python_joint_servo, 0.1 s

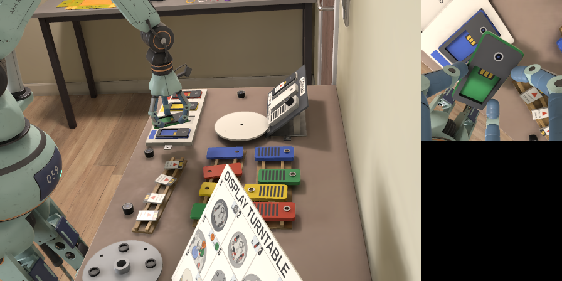R joints -28 31 116 -5 28 100, 379 210 99, 0 0 -100, 39 -92 0, 56, tips 0 -41 147, 28 19 146, -29 19 146. Torso joints 309. Base. Camera 729 -1027 803, -16 83 -53, 99 13 -10
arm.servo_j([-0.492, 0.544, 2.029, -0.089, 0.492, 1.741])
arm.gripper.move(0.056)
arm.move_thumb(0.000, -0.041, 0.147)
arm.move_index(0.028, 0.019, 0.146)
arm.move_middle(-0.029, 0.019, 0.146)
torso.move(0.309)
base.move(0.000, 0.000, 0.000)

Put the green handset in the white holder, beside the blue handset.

arm.servo_j([-0.596, 0.585, 1.953, -0.098, 0.532, 1.990])
arm.gripper.move(0.042)
arm.move_thumb(0.000, -0.033, 0.145)
arm.move_index(0.027, 0.013, 0.145)
arm.move_middle(-0.028, 0.014, 0.145)
